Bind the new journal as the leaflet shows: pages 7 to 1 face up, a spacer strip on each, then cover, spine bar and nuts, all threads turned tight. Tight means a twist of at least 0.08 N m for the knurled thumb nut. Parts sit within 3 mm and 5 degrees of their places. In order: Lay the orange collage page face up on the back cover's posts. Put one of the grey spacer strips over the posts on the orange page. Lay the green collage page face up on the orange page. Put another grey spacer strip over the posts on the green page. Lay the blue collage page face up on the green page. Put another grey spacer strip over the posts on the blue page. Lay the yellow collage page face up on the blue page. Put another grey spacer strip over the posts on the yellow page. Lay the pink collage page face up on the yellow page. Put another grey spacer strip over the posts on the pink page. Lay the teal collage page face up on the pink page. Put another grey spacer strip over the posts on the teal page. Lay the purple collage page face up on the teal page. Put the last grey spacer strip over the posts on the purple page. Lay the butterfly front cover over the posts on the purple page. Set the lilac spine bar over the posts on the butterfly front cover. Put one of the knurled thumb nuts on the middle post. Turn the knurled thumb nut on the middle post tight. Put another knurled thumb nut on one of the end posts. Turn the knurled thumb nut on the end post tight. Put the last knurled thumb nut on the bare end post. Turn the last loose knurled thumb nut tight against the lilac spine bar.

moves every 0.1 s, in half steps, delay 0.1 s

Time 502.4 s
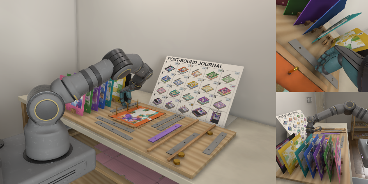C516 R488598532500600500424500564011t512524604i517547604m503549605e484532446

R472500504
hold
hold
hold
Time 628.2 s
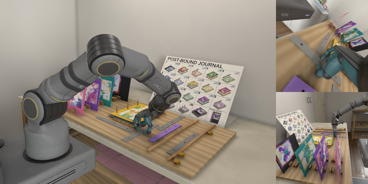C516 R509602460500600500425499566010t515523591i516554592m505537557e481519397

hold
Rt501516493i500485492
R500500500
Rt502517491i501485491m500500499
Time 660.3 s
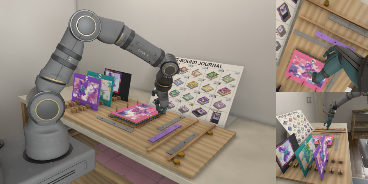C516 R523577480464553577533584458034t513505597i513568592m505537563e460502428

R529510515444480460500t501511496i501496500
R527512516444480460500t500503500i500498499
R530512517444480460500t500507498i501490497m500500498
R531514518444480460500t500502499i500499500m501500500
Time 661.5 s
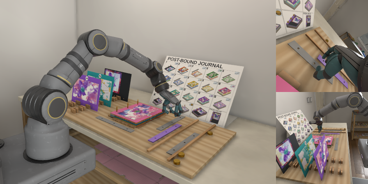C516 R542594486499600501577501437018t514518590i514561592m505537563e462517455

hold
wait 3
R501500497
hold
hold
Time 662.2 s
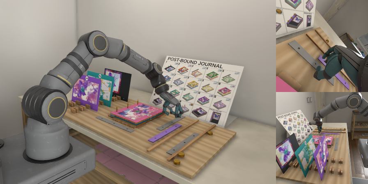C516 R542594486500600500578500437018t514518590i514561592m505537563e462518456

R502500499
hold
R502500499
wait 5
R500520500e507506500
R501538502
R501546502
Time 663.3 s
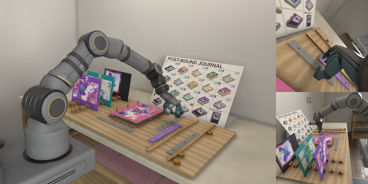C516 R542595486500600500578500437018t514518590i514561592m505537563e462518456

R501538502
R502524499
hold
hold
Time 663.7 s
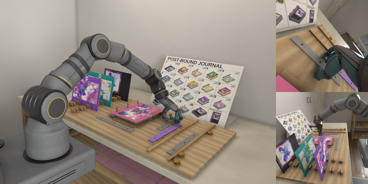C516 R542601486500600500578500437018t513518590i514561592m505537563e464520458

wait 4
Rt500501500i500500501
R500502500t501505500i501496500
hold
Ri501495500
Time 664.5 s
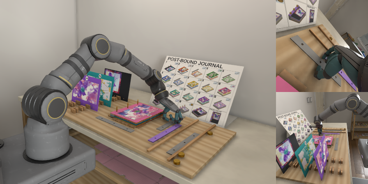C516 R542602486500600500578500437014t514520590i514558591m505537563e464520458

R500500500t500502500i500496501
Ri500496501
Rt500499500i500499500
Rt500502498i500497498m500500499
Rt501504498i501495498m500500498
Rm500500498
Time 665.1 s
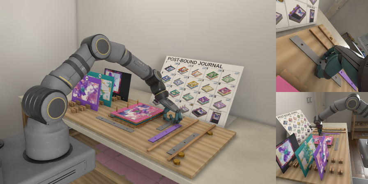C516 R542602486500600500578500437011t514522590i515555591m505537562e464520458

Rt501505498m500500498
Ri501494498m500500498
Rt500506498
Ri501493497
Rt500507497i501492497m500500499
Rt500508496i501491496
hold
Rt501510496i502490495m500500499
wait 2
Rt501512495i502488494m500500499
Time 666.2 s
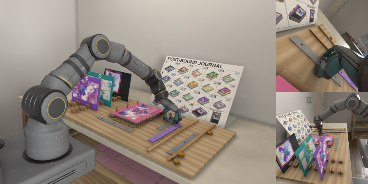C516 R542602486500600500578500437010t515523591i516554592m505537557e464520458

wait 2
R502498499t500513494i501487493m500500499
R502496499t501514494
Rt501515493i502486492
hold
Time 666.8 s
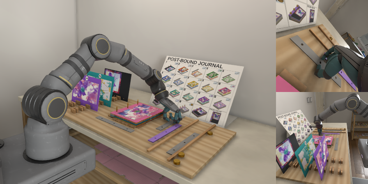C516 R542601486500600500578500437010t514522591i514554592m505537556e464520458

R500498500t501516492i503485492m500501499
hold
Rt501517491i503484491m500500499
hold
Rt502518490i502483490m500500499
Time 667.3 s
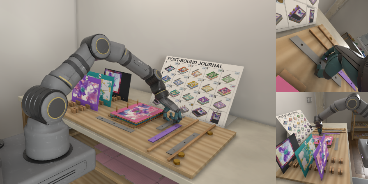C516 R542601486500600500578500437011t514522591i515554592m505538555e464520457

hold
Rt503519490i499482489
hold
Rt503521488m500500499
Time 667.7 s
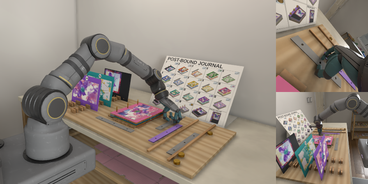C516 R542601486500600500578500437010t514523592i515554592m505537554e464520457

Ri503481488
hold
Rm499495501
Ri504481488
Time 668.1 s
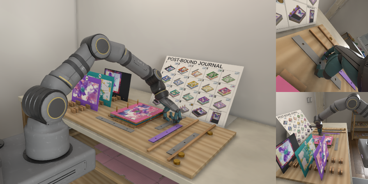C516 R542601486500600500578500437010t515522592i515554592m505537554e464520457

hold
hold
hold
Rt501522487
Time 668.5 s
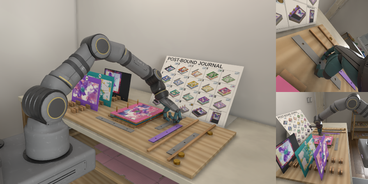C516 R542601486500600500578500437008t515522592i515554592m504533555e464520457

hold
hold
hold
hold
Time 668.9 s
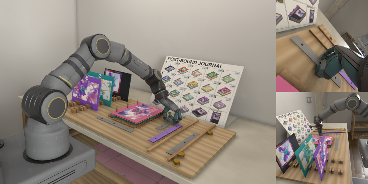C516 R542601486500600500578500437008t514523592i515554592m504533555e464520457

hold
R500490500
R500482500
R500470500
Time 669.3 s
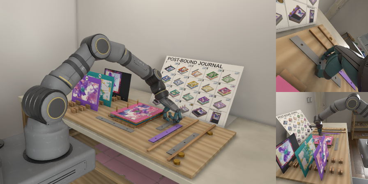C516 R542601486500600500578500437008t514523592i516554592m504533555e463520457

R502458499
R502436499
R502422499
R500434500
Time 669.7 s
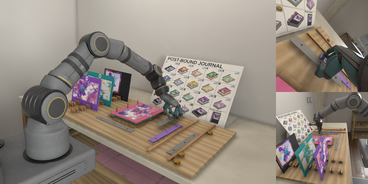C516 R542596486500600500578500437008t514523592i516554592m504533555e463518456

hold
hold
hold
hold
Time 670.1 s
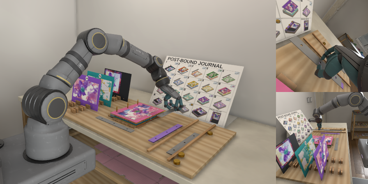C516 R542587486500600500578500437008t514523592i516554592m504533555e461515454

hold
R496498500500478500500
R489496505498458501500
R484496508498442501500
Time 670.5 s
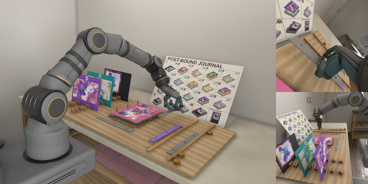C516 R542587486500600500579500439008t514523592i516554592m504533555e461515454

R482496509498436501500
R482496509500434500500
R482496509501434502500
R482496509501434502500
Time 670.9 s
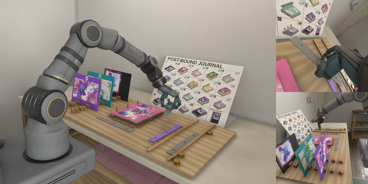C516 R539586488500600499596500472008t514523592i516554592m504533555e457509448

R482496509501434502500
R482496509500434500500
R482496509500434500500
R482496509498434501500
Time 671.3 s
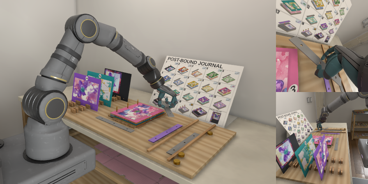C516 R536586489499600499600501509008t514523592i516554592m504533555e456504441

R482496509499434503500
R482496509499432503500
R483496511501432502500
R482496509500432500500
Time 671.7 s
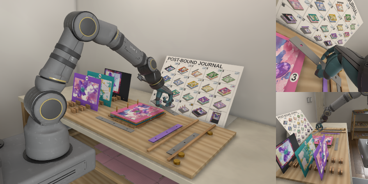C516 R533585491499600498589502545008t514523592i516554592m504533555e457502435

R483494511500434500500
R482494509500434500500
R481496512499434503500
R481496512499432503500
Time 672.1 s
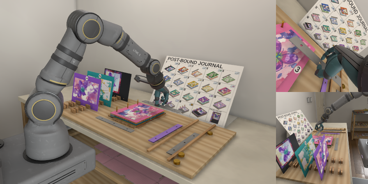C516 R530585492500600497568503574008t514523592i516554592m504533555e461502427

R480494513501432502500e549522454
R479494511501432502500e550526456
R477492512501434502500
R477492512501434502500
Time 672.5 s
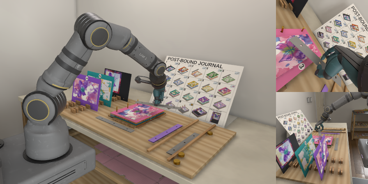C516 R526584494500600496536504593008t514523592i516554592m504533555e468505420

R475494513499434503500
R474496515499432503500
R472496516499432503500
R469496518498432501500
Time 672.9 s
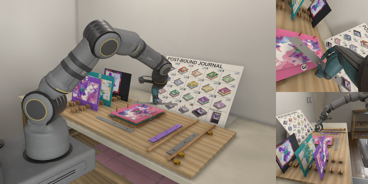C516 R522583496500600496499504600008t514523592i516554592m504533555e475510417

R465494520498434501500
R459494521498434501500
R454492525498434501500
R443490530498434501500
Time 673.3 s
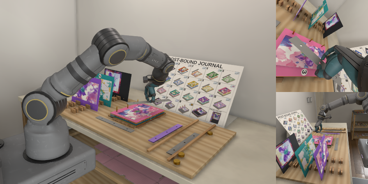C516 R516583500502600495463505593008t514523592i516554592m504533555e481515418

R436494534497434502500
R434514535497438502500
R440536532497444502500
R457536523498462501500
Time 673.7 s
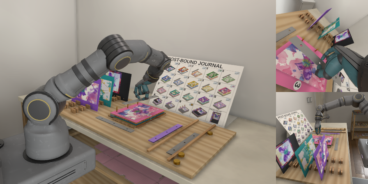C516 R506583505503600495433506574008t514523592i516554592m504533555e484520424

R475524513
R491510504500492500500
hold
R500500500
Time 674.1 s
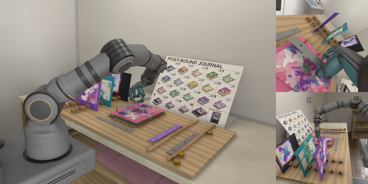C516 R502587507503600494424506564008t514523592i516554592m504533555e486523428

hold
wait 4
R473502513503502505500
R448506526507502507500
R440508532507502507500
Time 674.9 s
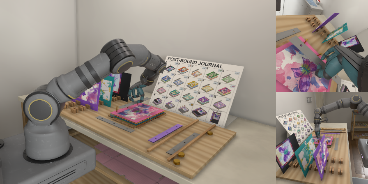C516 R500587508502600495424505565008t514523592i516554592m504533555e486523428

R450508530506502506500
R470506519
R485506510
R495506503
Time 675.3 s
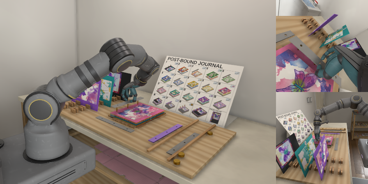C516 R493588513499600498424501565008t514523592i516554592m504533555e485522429

R497508499
R498508501
R498506501
R498504501
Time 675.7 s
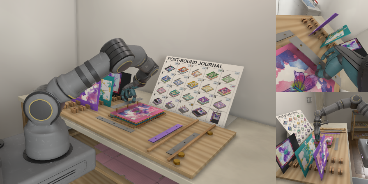C516 R492590513499600498424500566008t514523592i516554592m504533555e485523429

R500504500
hold
R502502499
hold
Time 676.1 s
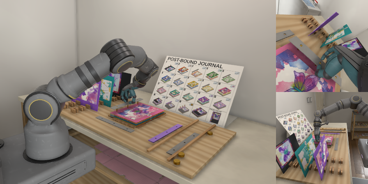C516 R492590513499600498424500566008t514523592i516554592m504533555e485523429

hold
R502510499
R500518500
R500524500
R500522500
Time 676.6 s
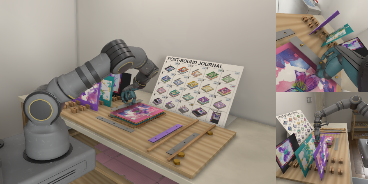C516 R492592513499600498425500566008t514523592i516554592m504533555e486524429

hold
hold
hold
hold
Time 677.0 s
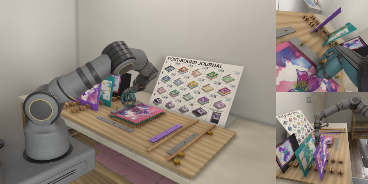C516 R492595513499600498424500565008t514523592i516554592m504533555e486525430

Rt502517491i502485492
R500500500t501506498i501494498
Rt500499500i500501500
Rt500498500
Rt500498500i500503500
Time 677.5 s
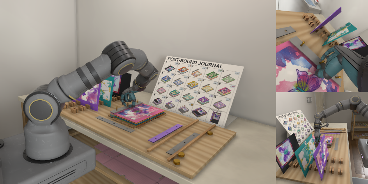C516 R492595513499600498424500566008t514522592i516554592m504533555e486525430

Rt499496500i499505500m500501502
Rt500497499i499506500m501502504
Rm501502505
Rm500503505
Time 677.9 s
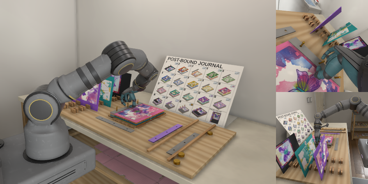C516 R492595513499600498424500566015t513519592i515559592m505533557e486525430

Ri499500499
R502498499m500502502
R502488499m500501501
R502474499
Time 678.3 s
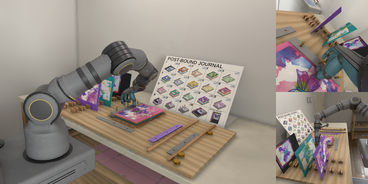C516 R492595513499600498424500566017t513518591i514560591m505536561e486525430

R500454500
R500436500
R500418500
R500412500
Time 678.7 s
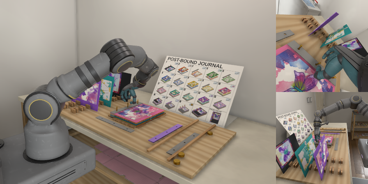C516 R492589513499600499424500566018t513518591i514560591m505537562e485522429

R500430500
hold
hold
hold
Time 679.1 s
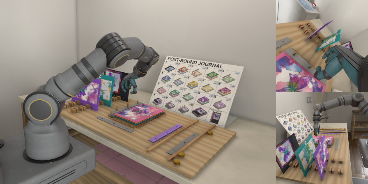C516 R492578513499600499424500566018t513518591i514560591m505537562e482519429

hold
hold
hold
Re485486510
Re470474519
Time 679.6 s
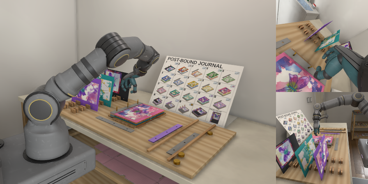C516 R492577513499600498424500566018t513518591i514560591m505537562e482519429

Re461468528
Re457468530
Re457472533
Re457476533
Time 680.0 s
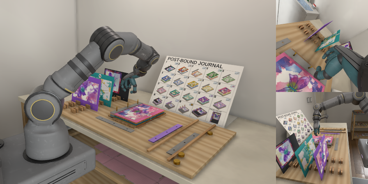C516 R492577513499600498424500565018t513518591i514560591m505537562e477514432

Re462480529
hold
hold
hold
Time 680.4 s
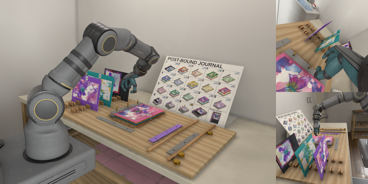C516 R492577513499600498424500566018t513518591i514560591m505537562e471511437

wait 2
Ri500500501
Rt501499503i500503505m500500504
Rt501491510i500512512m500501518
Rt502480513i501522512m499519535
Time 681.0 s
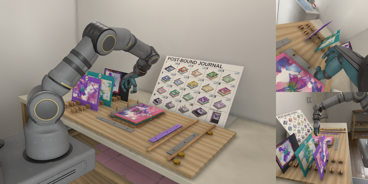C516 R492577513499600498424500566020t514517593i514562595m505536565e470511437

Rt501476509i503521507m498546537
Rt499482503i504515501m499545524
Rt498491499i503507499m500534507
Rt498496499m500516500
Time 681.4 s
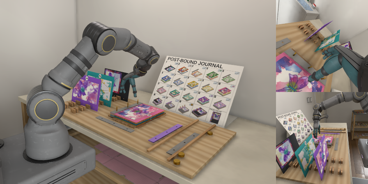C516 R492577513499600498424500566078t514492604i517588605m503579606e470511437

hold
hold
hold
R490460514498522508500t500502501i500493502m500497500
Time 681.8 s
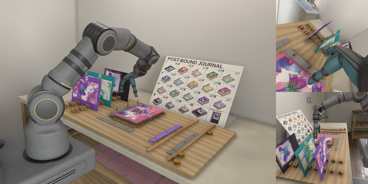C516 R492577513499600498424500566080t513490603i518589604m503589605e470511437

R478424526497544514500t500508501i500487501m500492500
R467406538496560519500t500512501i500485501m500488500
R460412542495568522500t500511501i500489500m500488500
R457428544496570524500t500509500i500489500m500488500
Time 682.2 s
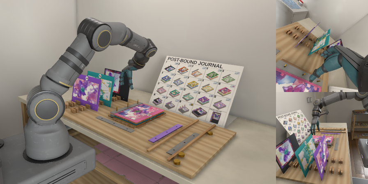C516 R488566517491600498441497581067t513498605i517575605m503579605e467508436

R457442544496570524500t500505499i500489500m500488500
R455456545496570524500t500503498i500489500m500488500
R454466546496570524500t500507499i500488500m500488500
R451474546496570524500t500511500i500494500m500488500
